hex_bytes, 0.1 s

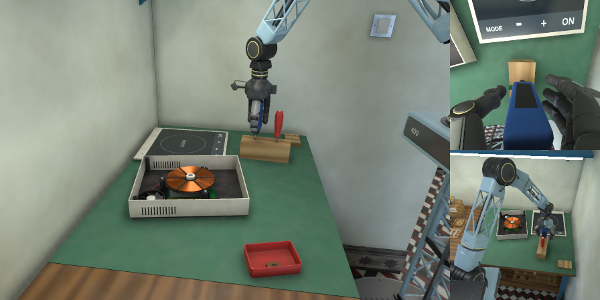R 137 417 1133, 2 100 5, 21 -5 98, 73, tips 0 -50 176, 30 47 178, 0 47 178, -30 47 178. Base. Camera 557, 2 43 90, 100 -4 0

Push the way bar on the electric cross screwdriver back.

8027FD82C800800800835800800800800800800800800800800800800800800800
